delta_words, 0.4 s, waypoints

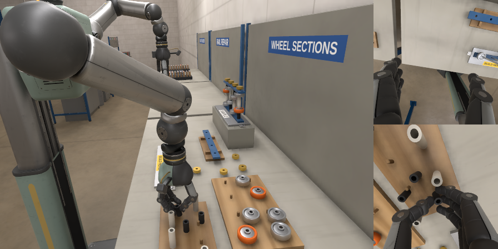R -43 441 534, 1 100 -1, -96 1 27, 10, tips 0 -11 142, 23 8 144, 0 16 147, -23 7 144. L -126 186 1242, 0 100 0, 18 0 -98, 126, tips 0 76 145, 23 -74 147, 0 -74 147, -23 -74 147. Base. Camera 488, -2 35 94, 100 5 0

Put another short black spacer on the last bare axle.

R right 1 up 51 away 30 ccw 5 close 10t500501500i500500501m500491498r500501502 L near 1 B500500500
